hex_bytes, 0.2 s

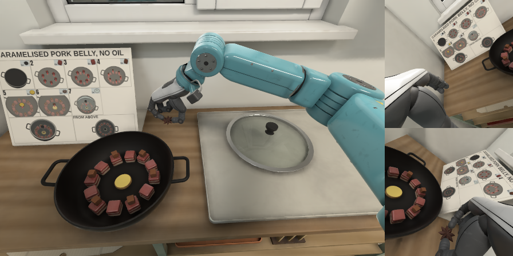R -69 320 391, 0 100 1, -94 0 35, 14, tips 17 27 107, 18 66 108, 6 45 63. L -414 174 15, 0 100 0, 43 0 -90, 96, tips 15 12 123, 21 -106 124, 4 -106 125. Base. Head -26 42. Camera 438, 0 66 75, 100 0 0

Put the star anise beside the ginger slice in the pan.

A6E902812800800800FFF800800800800800800800800800800800800800800800000800800800800800800800800800800800800800800
